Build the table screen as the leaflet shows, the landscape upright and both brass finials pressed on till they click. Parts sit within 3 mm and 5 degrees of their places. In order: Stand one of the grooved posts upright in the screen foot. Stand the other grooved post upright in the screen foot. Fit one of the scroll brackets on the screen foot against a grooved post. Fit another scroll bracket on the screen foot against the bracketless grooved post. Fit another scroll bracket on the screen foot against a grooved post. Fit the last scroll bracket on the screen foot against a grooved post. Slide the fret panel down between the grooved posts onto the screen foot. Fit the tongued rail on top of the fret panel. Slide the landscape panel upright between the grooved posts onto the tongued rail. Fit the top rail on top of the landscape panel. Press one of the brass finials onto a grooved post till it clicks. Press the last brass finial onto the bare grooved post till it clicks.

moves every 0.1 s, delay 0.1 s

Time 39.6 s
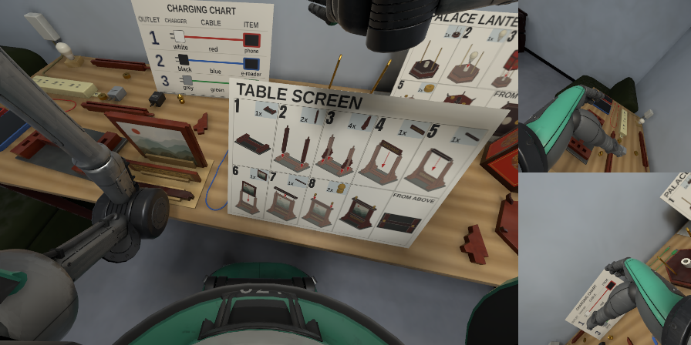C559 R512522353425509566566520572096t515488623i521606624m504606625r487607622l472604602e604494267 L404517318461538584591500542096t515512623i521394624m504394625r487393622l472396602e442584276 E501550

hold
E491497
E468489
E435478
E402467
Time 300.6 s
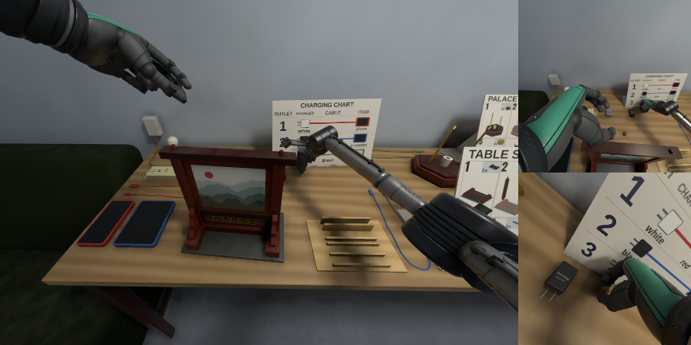C540 R542615391501600499501501600006t515536624i524554625m506560625r491541558l479541553e574563288 L465524335562576517526500403039t515480625i524427626m506427625r490460566l479461560e381529257 E500530

R497474493500497500500
R494468486500494500500
R490464475500490500500r500501499l500501498
R486462467500486500500
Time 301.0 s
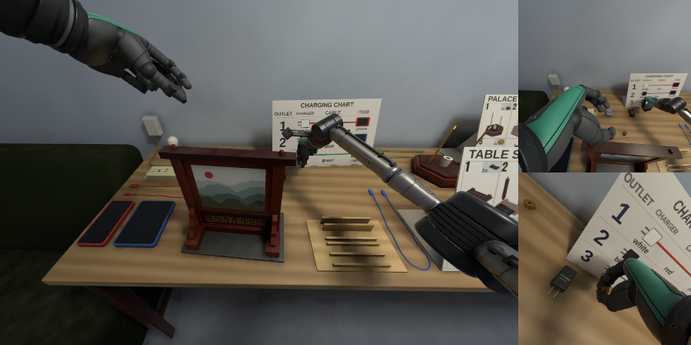C540 R539602386501600500492501600006t515536624i524554625m506560625r490542557l478542552e581562286 L465524335562576517526500403039t515480625i524427626m506427625r490460566l479461560e381529257 E500530

R485463462499484500500e527494490
R484463461499484500500
R483463462499484500500
R483463462499484500500
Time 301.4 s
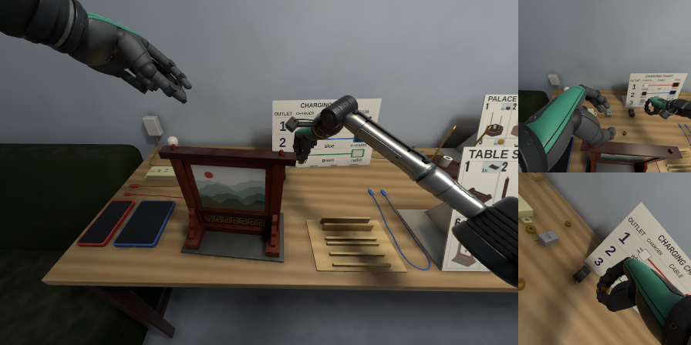C539 R532586370501600500470500595006t515536624i524554625m506560625r490542556l478542551e591559282 L465524335562576517526500403039t515480625i524427626m506427625r490460566l479461560e381529257 E500530

R483463462499484500500
R483462462499484500500
R483463462498483500500
R484463462498483500500
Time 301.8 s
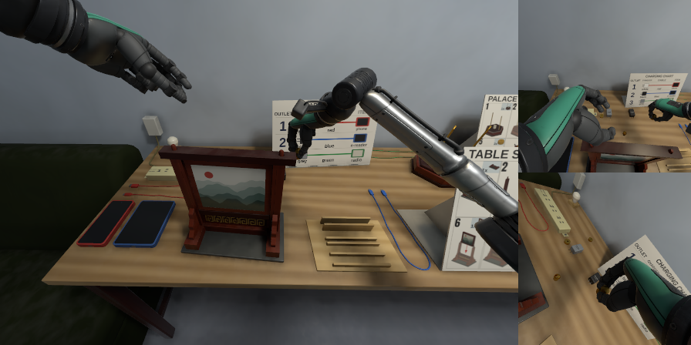C539 R525570354501600500448500586006t515536624i524554625m506560625r490542556l478542551e595556281 L465524335562576517526500403039t515480625i524427626m506427625r490460566l479461560e381529257 E500530

R484462462499484500500
R483462462499484500500
R483462462499484500500e498485505
R483463463499484500500e496484506
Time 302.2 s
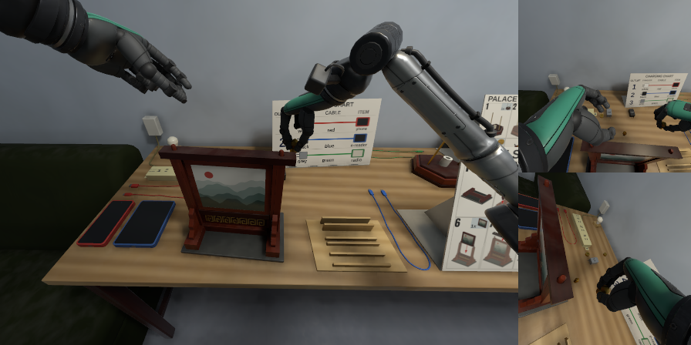C539 R518554338501600500430500571006t515536624i524554625m506560625r490542556l478542551e595551282 L465524335562576517526500403039t515480625i524427626m506427625r490460566l479461560e381529257 E500530

R484462463499484500500
R484465463499484500500
R486478470499487500500
R490491479499490500500
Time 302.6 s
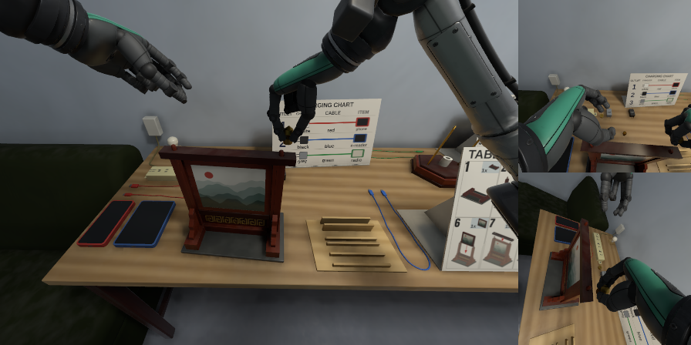C539 R512540323501600500415501553006t515536624i524554625m506560625r490542556l478542551e592545285 L465524335562576517526500403039t515480625i524427626m506427625r490460566l479461560e381529257 E500530

R495500488 L500500500
R498504496499498501500
R500504499
R500502500
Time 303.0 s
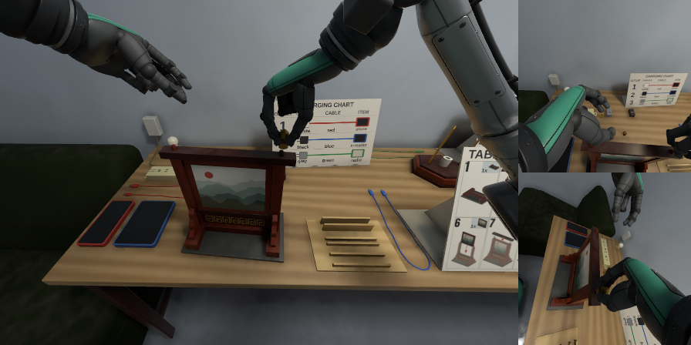C539 R511541321500600499414500550006t515536624i524554625m506560625r490542556l478542551e592546285 L465524335562576517526500403039t515480625i524427626m506427625r490460566l479461560e381529257 E500530

hold
hold
Rt500512496i499494498m500492496r500501499
hold
hold
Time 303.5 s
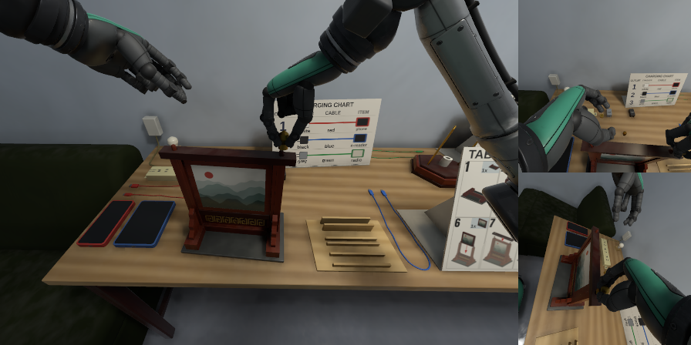C539 R511542321500600499414501550006t515536624i524554625m506560625r490543556l478542551e592546285 L465524335562576517526500403039t515480625i524427626m506427625r490460566l479461560e381530257 E500530

R500500500502500500500t500510497i499496499m500493497
R499501501503500501500t500507498m500494498
R499502501504500502500i499497499
hold
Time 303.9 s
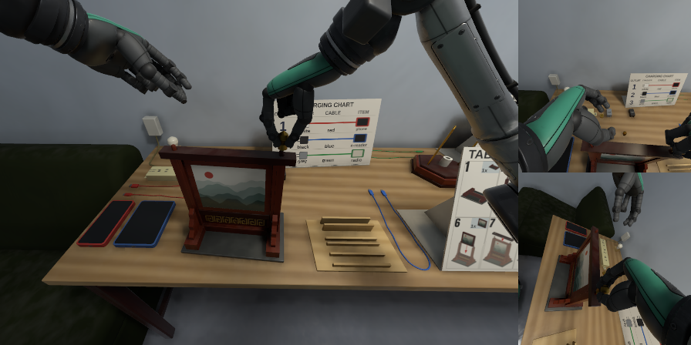C539 R510542322499600504414497550007t514535624i524554625m506560625r490543556l478542551e593547284 L465524335562576517526500403039t515480625i524427626m506427625r490460566l479461560e381529257 E500530

R500501501502500501500t500508497
hold
hold
hold
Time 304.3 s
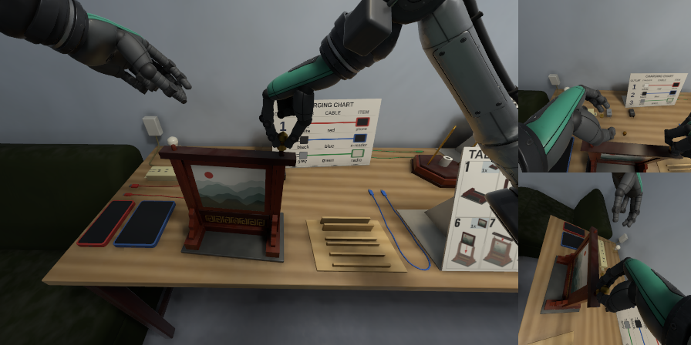C539 R510542322498600505414496550007t514535624i524554625m506560625r490543556l478542551e593548284 L465524335562576517526500403039t515480625i524427626m506427625r490460566l479461560e381530257 E500530

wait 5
R500500500
R500501500t501509498
R500502499
R500504499
R500504500
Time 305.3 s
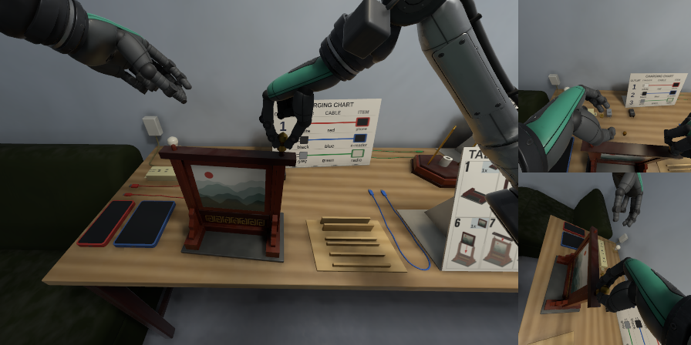C539 R510543322498600505414496550007t515535624i524554625m506560625r490543556l478542551e593549284 L465524335562576517526500403039t515480625i524427626m506427625r490460566l479461560e381529257 E500530

R500504500
R500504500
R500503500
R500502500
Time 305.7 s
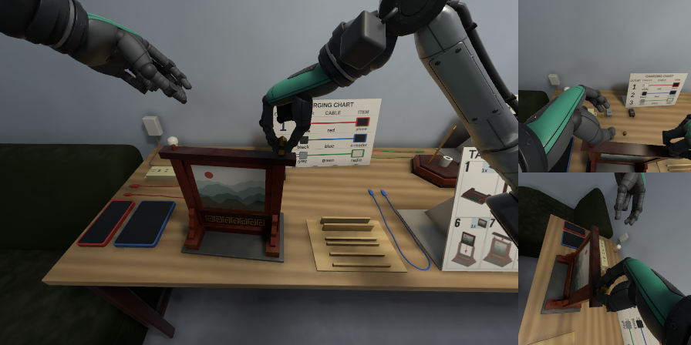C539 R510545322498600505414496550007t515535624i524554625m506560625r490543556l478542551e594550283 L465524335562576517526500403039t515480625i524427626m506427625r490460566l479461560e381530257 E500530

R500502499
hold
hold
hold
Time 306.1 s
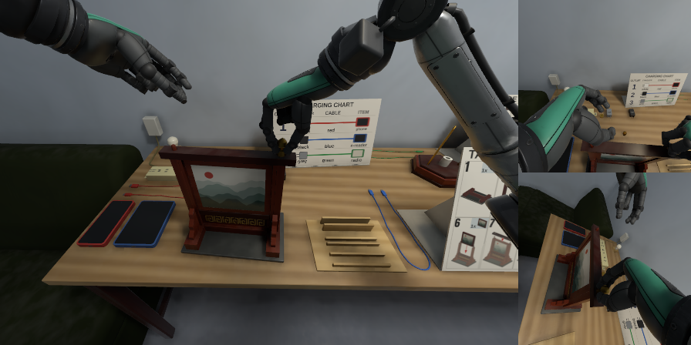C539 R510546322498600505414496550007t515535624i524554625m506560625r490543556l478542551e594550283 L465524335562576517526500403039t515480625i524427626m506427625r490460566l479461560e381530257 E500530

R500502500
R500504500
R500505500t502509497m499493496
R500506500t502511497i499496499
Rt502512496m500492496
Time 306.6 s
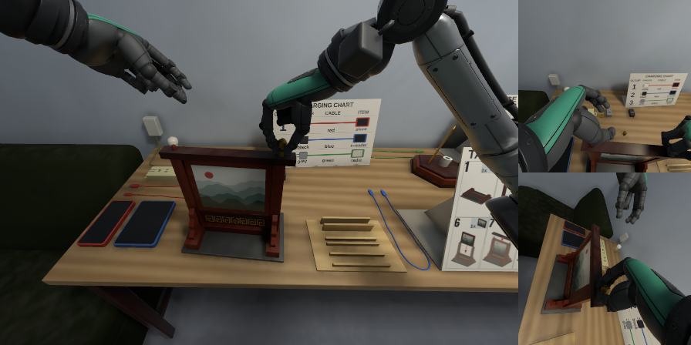C539 R510546322498600505414495550006t515535624i524554625m506560624r490543556l478542551e594550283 L465524335562576517526500403039t515480625i524427626m506427625r490460566l479461560e381530257 E500530

R500506501499500499500i499495499
R500507501
Rt501512496m499493497
Rm499493498
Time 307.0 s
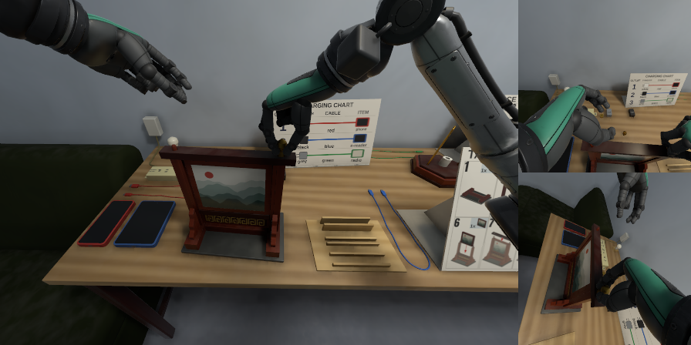C539 R510546322498600505414496550006t515535624i524553626m507559624r490543556l478542551e594550283 L465524335562576517526500403039t515480625i524427626m506427625r490460566l479461560e381530258 E500530

R501507501
hold
R500507501
hold
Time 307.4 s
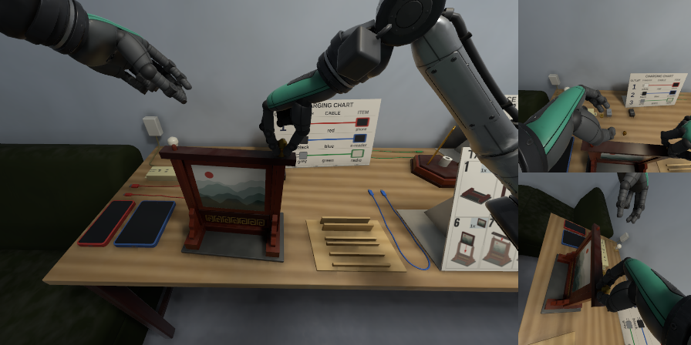C539 R510547322498600505414496550005t515536624i524553625m506560624r490543556l478542551e594550283 L465524335562576517526500403039t515480625i524427626m506427625r490460566l479461560e381530258 E500530

hold
Rt501506498i499498499m500496499
R500506501t499500500i500501500m500499500 L499500501
R500504501t500499500m500501500 L498500501
R500502501t500499500i500502500m500502500 L496500501
R500494501t500498500i500502500m500503500 L489500501
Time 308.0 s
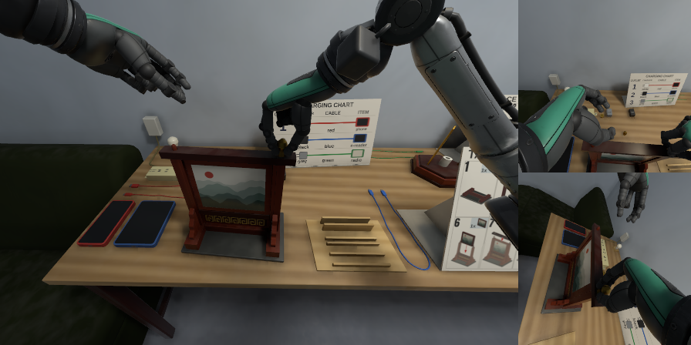C539 R510547322498600505414496550009t515534624i524554626m506561624r490543556l478542551e594550283 L464524335562576517526500403039t515480625i524427626m506427625r490460566l479461560e381530257 E500530

R500485503500498500500t500498500i500503500m500503501 L480500500
R498478517500493500500t500491500i501512500m500510500r500499504l500498503 L466500500
R495477532499488499500t501485500i499517499m501517500l500499503 L454500499
R493484541499484499500t500485500i499520499r500498507l501497504 L448500500
